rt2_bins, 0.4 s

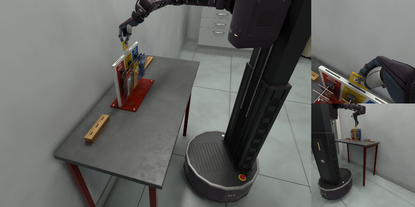R 617 -102 1087, 14 34 -93, 93 -36 0, 0, tips 13 34 104, 20 45 105, 5 45 105, -9 36 47, -18 35 42. Base. Camera 534 864 1459, -5 -78 -62, -100 7 -1

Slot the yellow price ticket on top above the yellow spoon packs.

0 125 129 116 121 111 125 255 128 128 128 128 128 128 128 128 128 128 128 128 128 128 128 128 128 128
